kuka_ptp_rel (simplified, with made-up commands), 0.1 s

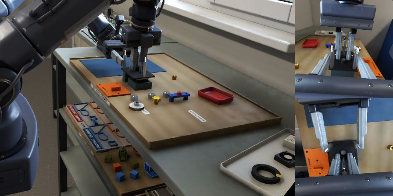R joints -16 57 29 72 -38 68 -37, 510 79 75, 0 13 -99, 100 0 0, 17. L joints 21 51 3 86 56 80 41, 510 116 80, 0 -99 -13, -100 1 0, 65. Torso joints 410. Camera 37 -844 405, 45 80 -39, 88 -46 8

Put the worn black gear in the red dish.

R: PTP_REL {A1 0.37, A2 0.00, A3 0.18, A4 0.25, A5 0.25, A6 -0.31, A7 -0.14}
R: GRIP(0.2)
L: GRIP(55.4)
